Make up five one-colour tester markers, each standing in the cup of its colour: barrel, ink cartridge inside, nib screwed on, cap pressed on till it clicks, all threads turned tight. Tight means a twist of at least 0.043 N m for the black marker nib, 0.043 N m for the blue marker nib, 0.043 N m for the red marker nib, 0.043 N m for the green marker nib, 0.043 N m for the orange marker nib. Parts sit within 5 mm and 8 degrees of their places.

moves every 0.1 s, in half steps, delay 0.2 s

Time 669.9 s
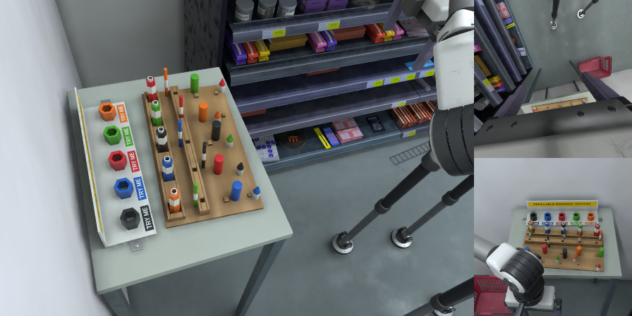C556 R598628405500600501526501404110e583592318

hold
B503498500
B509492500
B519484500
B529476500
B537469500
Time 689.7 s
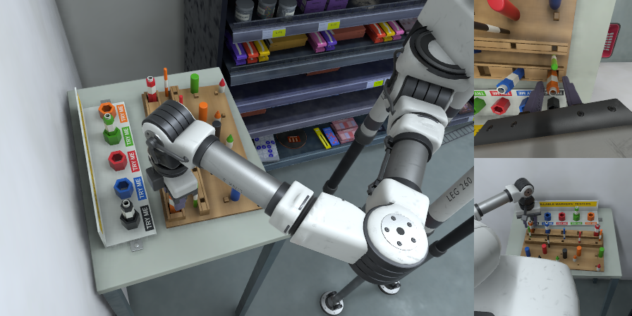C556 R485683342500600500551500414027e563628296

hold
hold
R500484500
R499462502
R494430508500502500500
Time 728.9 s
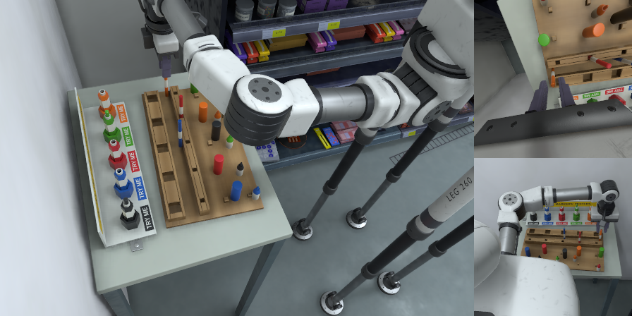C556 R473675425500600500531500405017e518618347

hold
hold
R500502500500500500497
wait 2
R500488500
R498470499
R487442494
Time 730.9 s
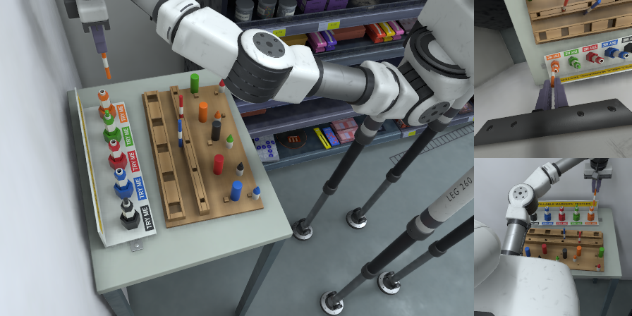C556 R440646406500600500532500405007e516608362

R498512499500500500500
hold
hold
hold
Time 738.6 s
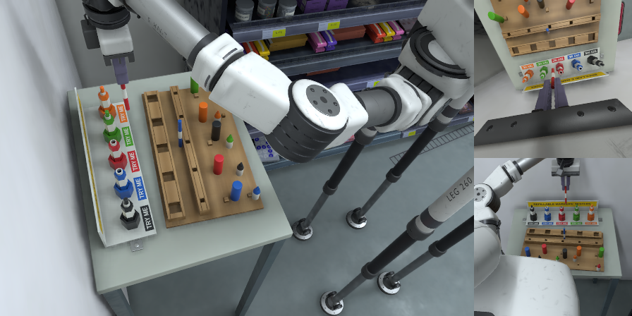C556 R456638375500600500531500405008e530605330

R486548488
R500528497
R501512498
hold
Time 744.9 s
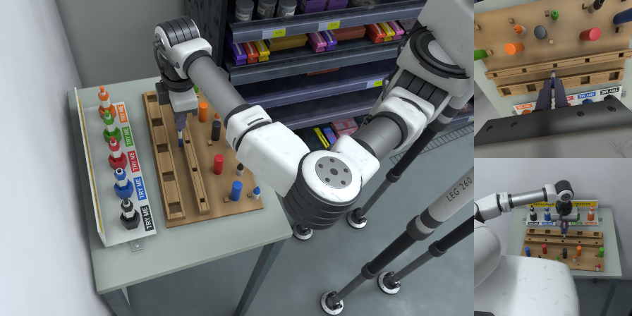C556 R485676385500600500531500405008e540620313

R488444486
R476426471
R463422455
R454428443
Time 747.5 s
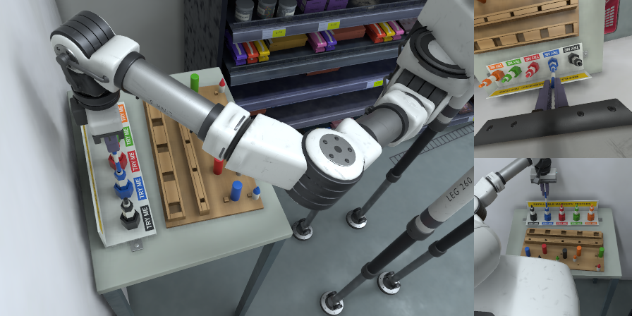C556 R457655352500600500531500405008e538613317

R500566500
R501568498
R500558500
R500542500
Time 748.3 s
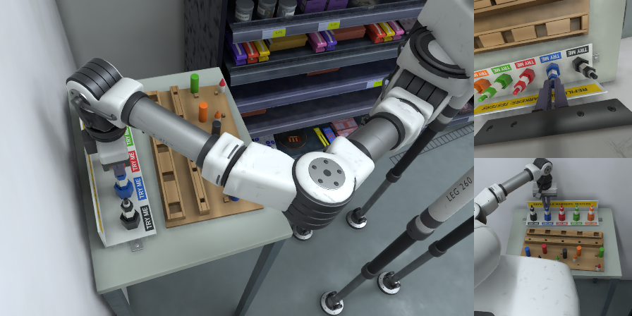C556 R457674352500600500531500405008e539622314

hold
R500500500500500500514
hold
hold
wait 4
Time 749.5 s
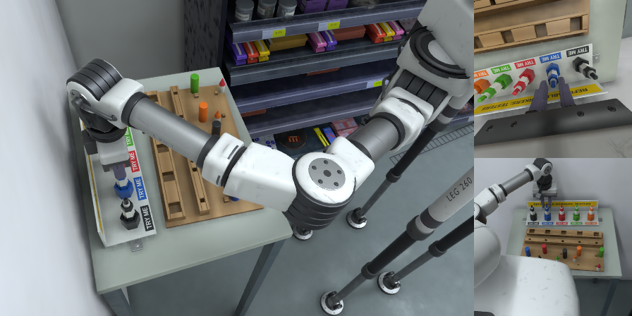C556 R457674352500600500531500405022e539622314

R552482512500472500500
R569488517500464500500
R577494520500462500500
R578496521500460500500
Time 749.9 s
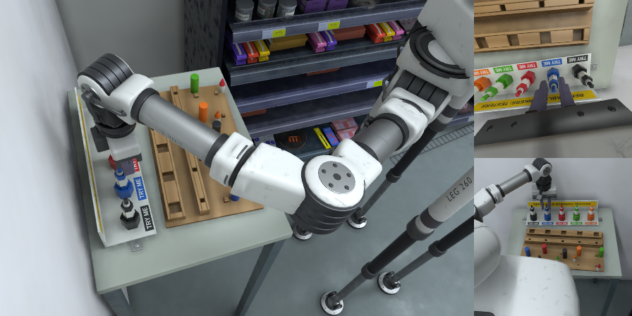C556 R465671354500600500545500411028e545620309

R578500521500460500500
R579502519500460500500
R579504519501460498500e543500474
R578504521501460498500
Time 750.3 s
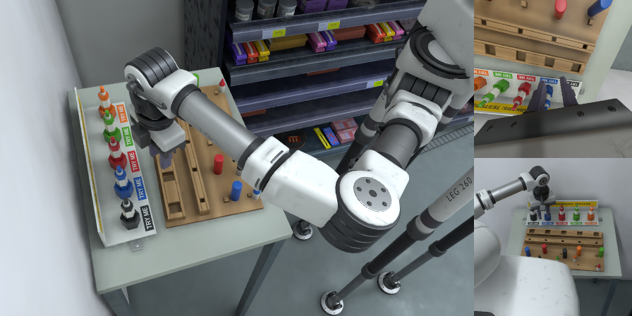C556 R481671358499600500569500428028e555618302

R578506521501462498500
R578508521500462500500
R577512520500460500500
R577516520501460498500
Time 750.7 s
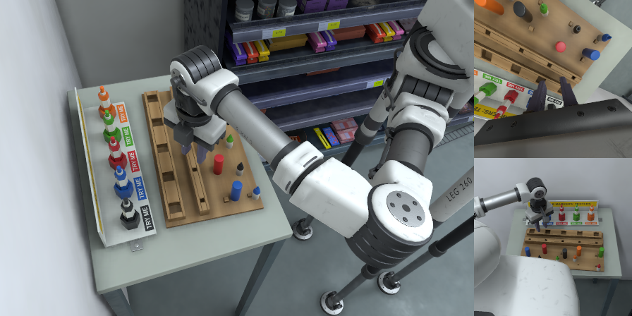C556 R498672362499600500587500450028e563617298

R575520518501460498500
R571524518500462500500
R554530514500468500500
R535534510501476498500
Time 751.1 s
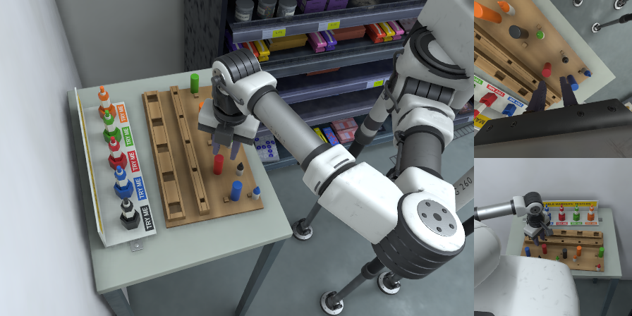C556 R514675366499600500597500477028e571616294

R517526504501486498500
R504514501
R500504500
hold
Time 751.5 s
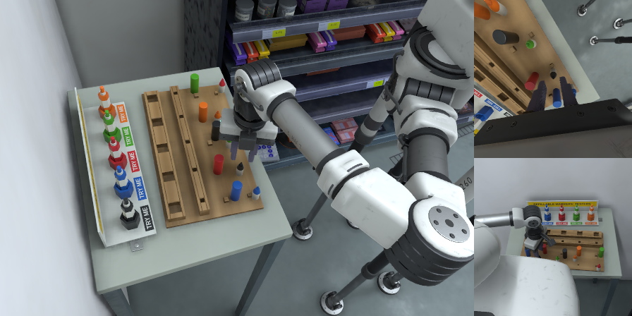C556 R520681367500600500600500492028e573617294

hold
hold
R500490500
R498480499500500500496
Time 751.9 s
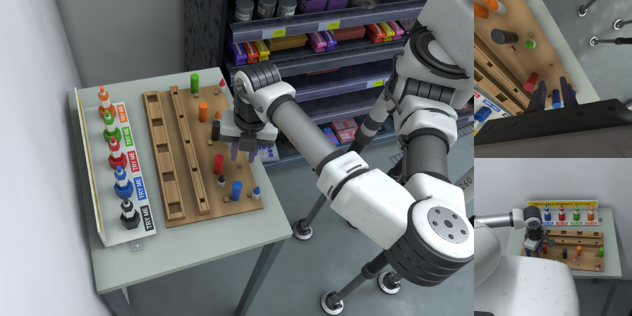C556 R520681367500600500600500492028e573618294

R495478497
R492486494
R492506494
R497522498
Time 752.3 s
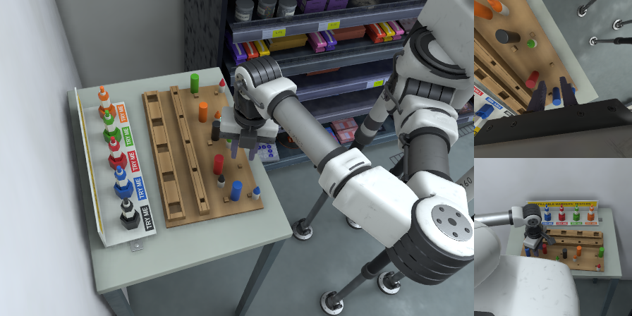C556 R520678367500600500600500492028e573616294

R500522500
R500512500
hold
hold
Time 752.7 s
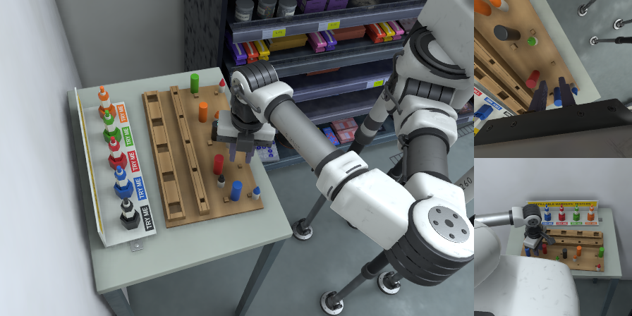C556 R519681367500600500600500492024e573618294

hold
R497490498500494500504
R495480494500486500500
R483474486500478500500
R470476477500472500500
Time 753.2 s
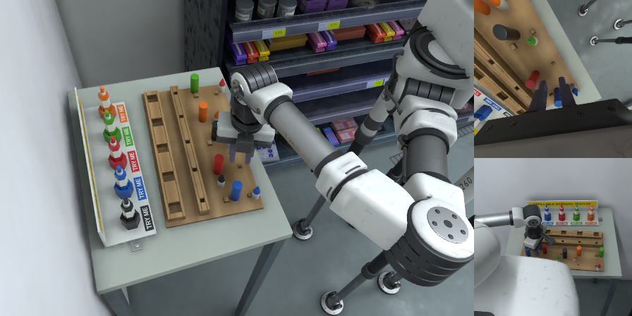C556 R518680366500600500600500495024e573616294

R462490471500468500500
R465506470500468500500
R473520479500474500500
R485528490500480500500
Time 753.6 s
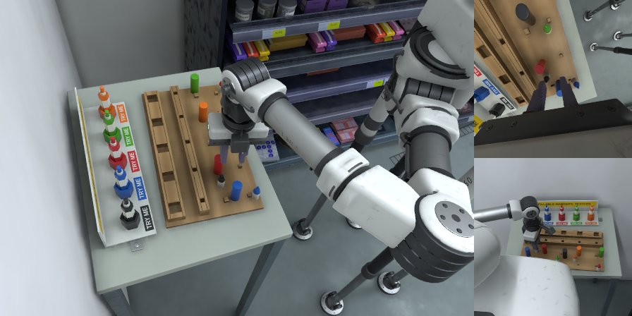C556 R512677361500600500599500515028e573615294

R495522497
R498512499499496502500
hold
hold
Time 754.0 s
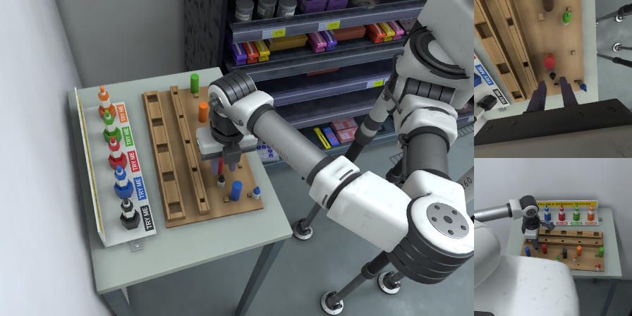C556 R509681359500600500596500527028e572616294

hold
R500510500
R500524497
R500542497
R500552500
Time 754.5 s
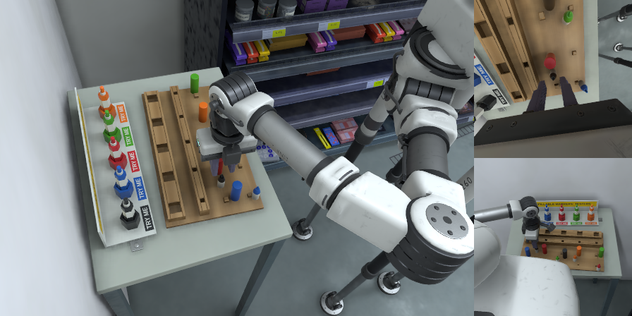C556 R509683359499600500596501527028e572617294

R502548501
R500534500500500500480e497524498
R500518500
hold
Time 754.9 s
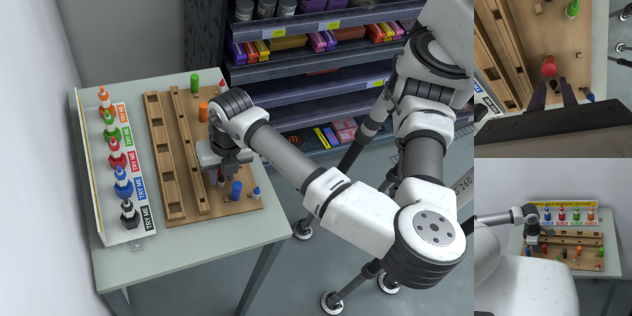C556 R509692359500600500596500527028e571622293

R500502500
hold
hold
hold
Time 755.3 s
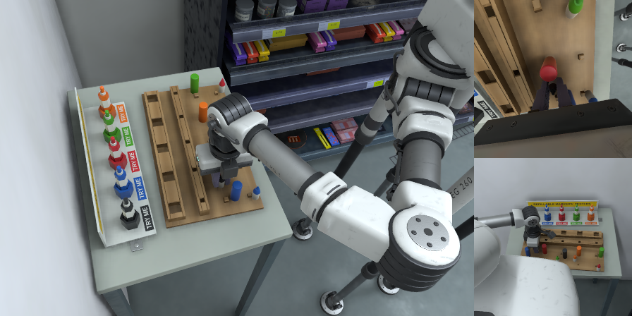C556 R509694359500600500596500527016e571623293

hold
R498486499
R495470497500496500500
R478452487500484500500
R457440477500472500500
R441438469500466500500
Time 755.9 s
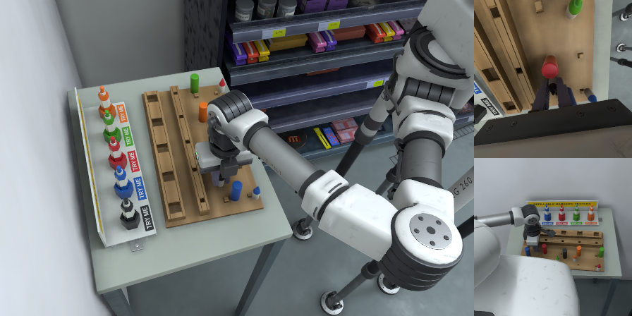C556 R509690358500600500595500530016e571620294

R432444464500464500500
R427448461500464500500
R426452460500464500500
R424454459500464500500
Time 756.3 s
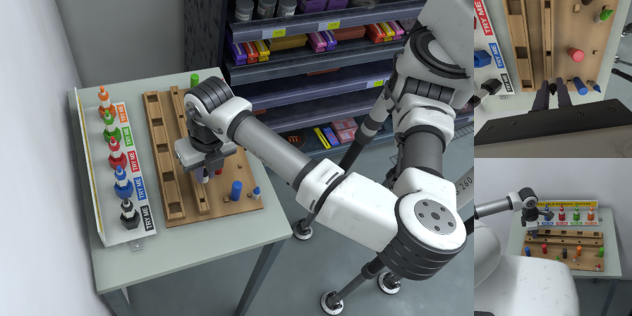C556 R496677352500600500585500552016e567614297

R422456458499464502500
R422460458499464502500
R422464458499464502500
R424472459499466502500
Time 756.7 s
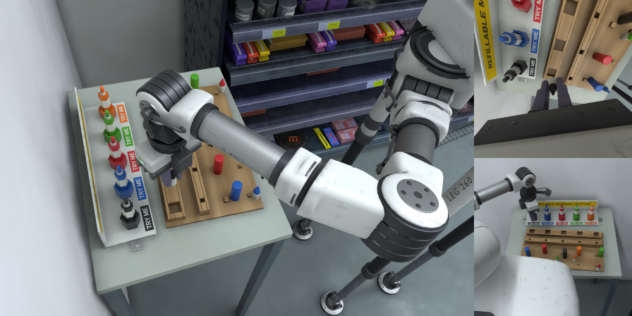C556 R479668343500600501568500573016e559611302

R432480462498470499500
R454498472498478499500
R473514486499488502500
R489518495
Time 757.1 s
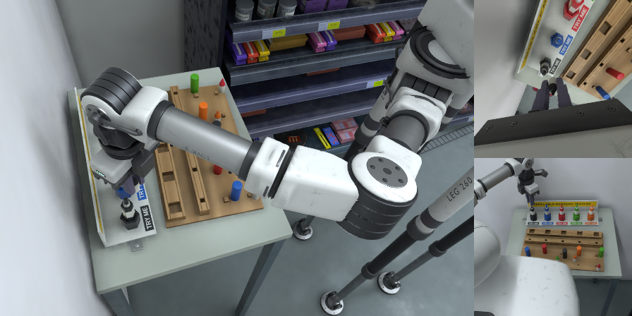C556 R464662335501600500549499587016e550609308

R497510498
hold
hold
hold
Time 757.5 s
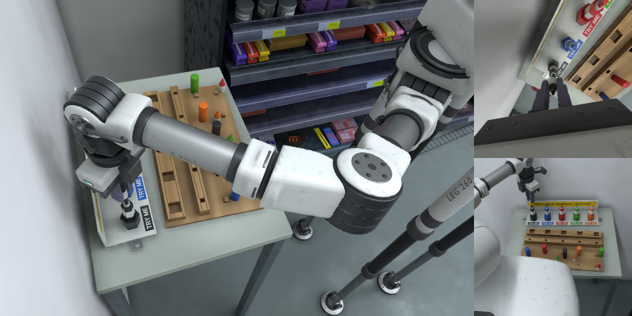C556 R462665334500600500547500588016e549611308

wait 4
R502508501
R502516501
R502522501
R500524500
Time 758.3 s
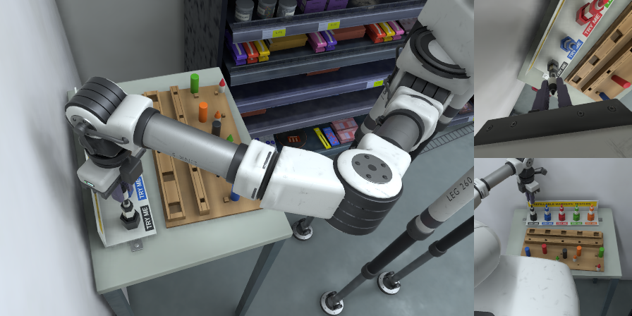C556 R462666334500600500547500588016e549611308

R500522500
R500518500
R500514500
R500510500
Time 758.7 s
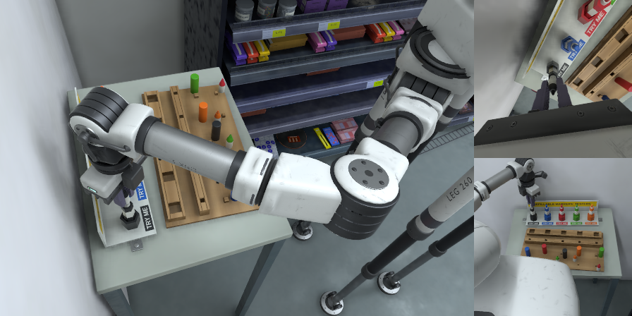C556 R462671334500600500547500588016e549613307

R500506500
hold
hold
R500500500500544500500
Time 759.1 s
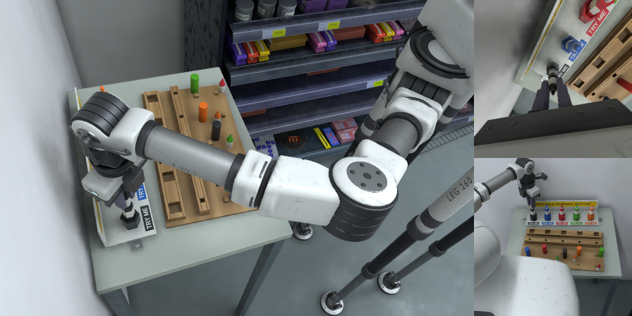C556 R462672334500600500547500588016e549614307

R500500500500590500500
R502500501501610498500
R502500501501612498500
R502500501501612498500
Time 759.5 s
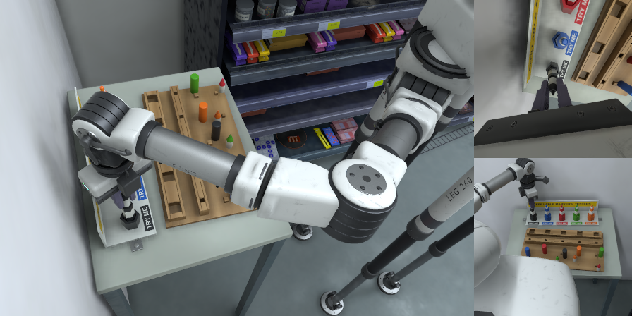C556 R462672334500600500584500554016e549616307

R502500501501612498500
R500500500501612498500
R500500500501612498500
R500500500501610498500
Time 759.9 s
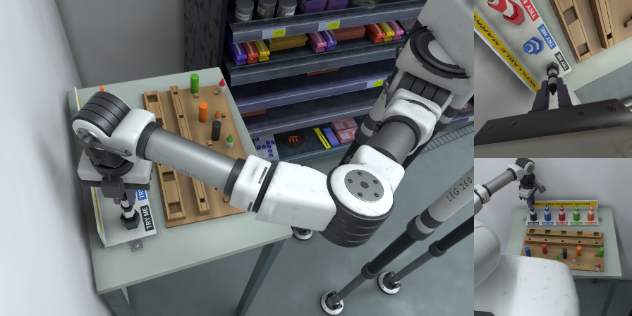C556 R462672334500600500597500476016e549618306

R502500501501612498500
R502500501501612498500
R500500500501612498500
R501500498501612498500
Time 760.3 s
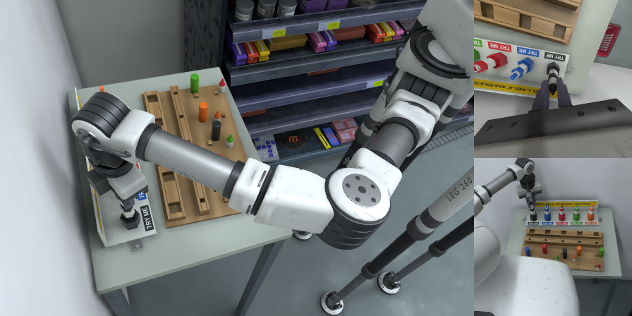C556 R462672334500600500549500413016e548620306

R501500498500604500510
R500500500500564500507
R500500500500514500500
R500500500500456500500
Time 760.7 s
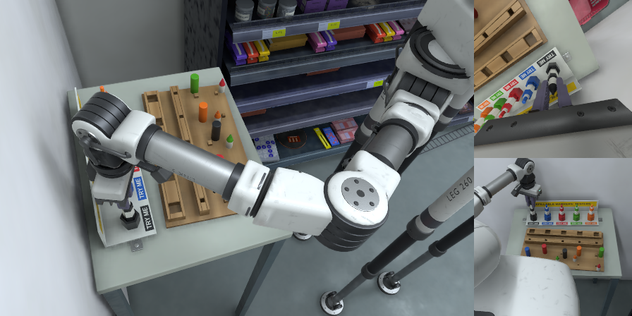C556 R462672334500600500484500401016e548621306

R500500500500412500500
R500500500500392500500
R500500500500390500500
R500500500500390500500
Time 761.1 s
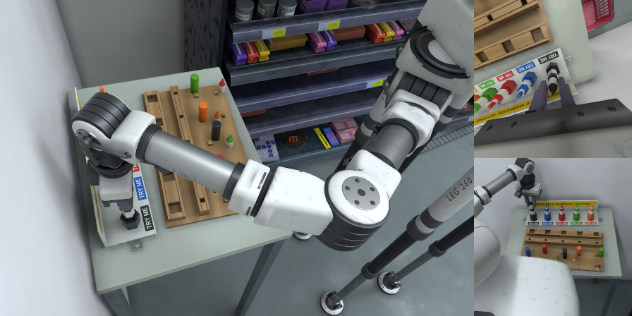C556 R462672334500600500534500406023e549620306

R500500500500388500500
R500500500498388499500
R500500500498390499500e499498502
R500500500499390502500
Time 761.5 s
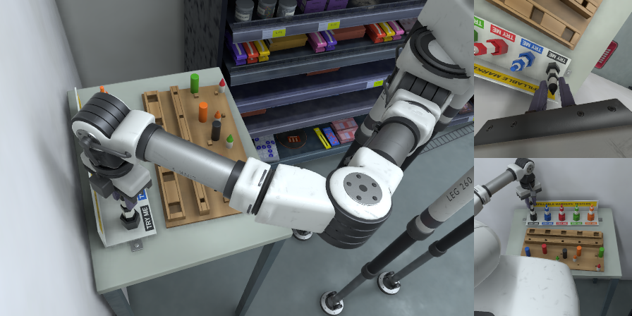C556 R462672334500600500592500460023e549618306

R500500500499390502500
R500500500500390500500
R499500502500388500500
R500500500500388500500
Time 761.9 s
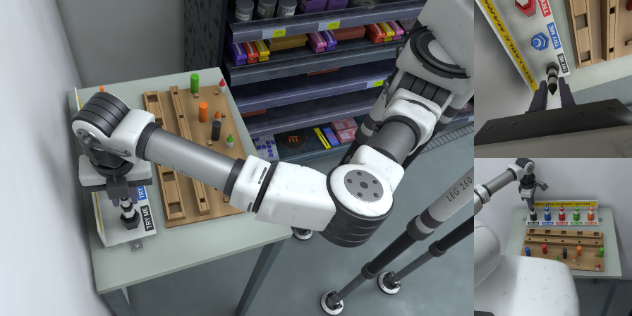C556 R462672334500600500593500537023e549617306

R500500500499398502486
R498500499499438502500
R500500500500486500500
R500500500501544498500
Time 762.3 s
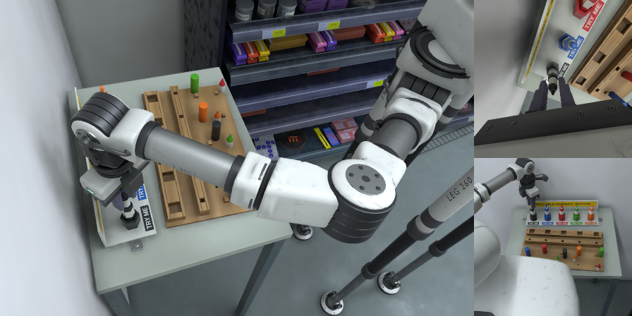C556 R462672334500600500549500587023e549615307

R500500500500588500500
R500500500500608500500
R500500500500610500500
R500500500501610498500
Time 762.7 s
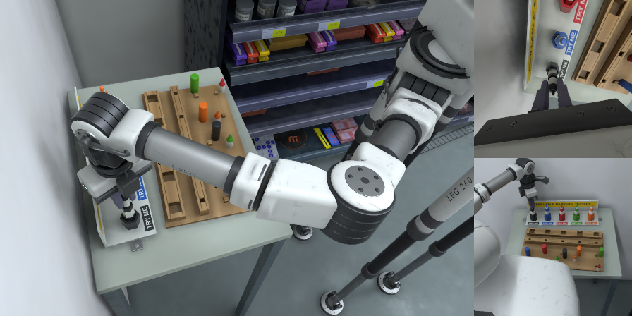C556 R462672334500600500585500552016e549617306

R500500500501610498500
R500500500500610500500
R500500500502610501500
R500500500501612498500
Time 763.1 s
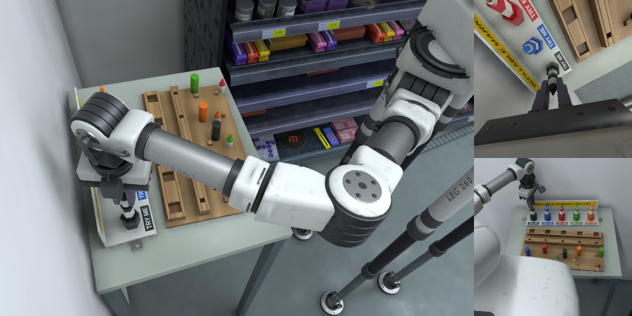C556 R462672334500600500597500475016e548619306

R498500499501612498500
R500500500500610500500
R500500500500610500500
R500500500500612500500
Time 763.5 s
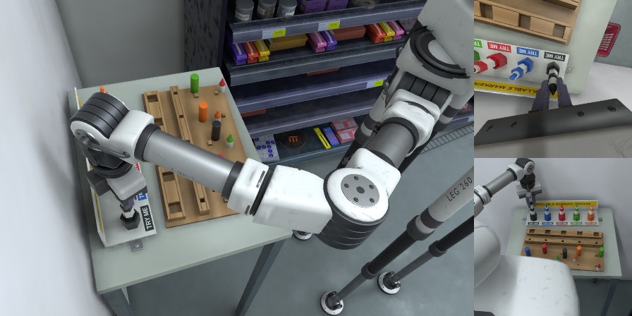C556 R462672334500600500549500413016e548620306

R500500500501604498500
R500500500500566500500
R500500500500526500500
hold
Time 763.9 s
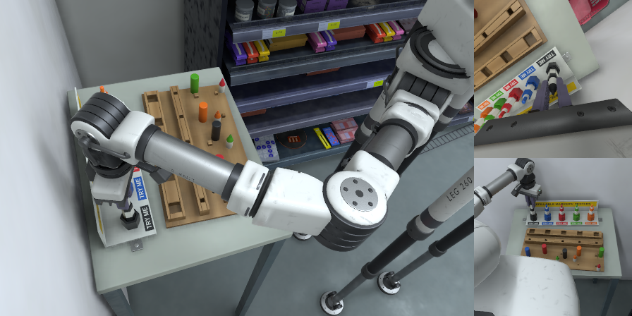C556 R462672334500600500483500401016e548622306

hold
R500500500500496500510
R500500500500486500506
R500500500500450500500
